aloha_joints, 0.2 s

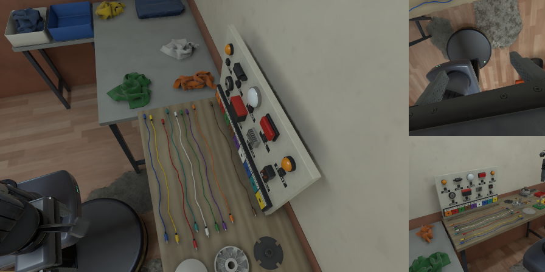R joints 40 -1 84 0 97 -40, 287 -192 402, 0 0 -100, 0 -100 0, 110. Torso joints 543. Base. Camera 517 -336 925, 22 47 -86, 93 -35 4
[0.705, -0.025, 1.466, 0.000, 1.701, -0.704, 1.00, 0.543, 0.000, 0.000, 0.000]

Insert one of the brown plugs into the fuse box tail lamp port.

[0.704, -0.025, 1.466, 0.000, 1.700, -0.703, 1.00, 0.543, 0.050, 0.031, -0.028]
